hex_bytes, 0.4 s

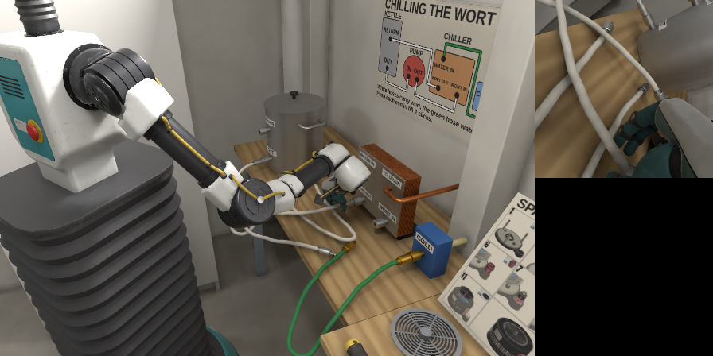R 181 675 957, 28 94 21, -47 -5 88, 24, tips 15 28 124, 24 68 126, 6 67 125, -10 40 62, -21 39 56. Base. Camera 726, -3 51 86, 100 5 0

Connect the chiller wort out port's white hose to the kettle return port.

7C87F95EA85E7ED8F3A3280180B7FD8037F27F380080080080180080D8057FD814800800800
